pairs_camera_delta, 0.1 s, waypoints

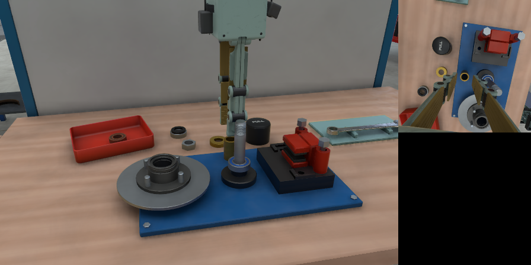R 65 -29 660, 3 90 44, 16 43 -89, 46. Camera 372, -3 -90 -44

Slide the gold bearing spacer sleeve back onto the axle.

position x=+0 y=+5 z=+2 rotation rx=+0.7 ry=-0.4 rz=-0.4
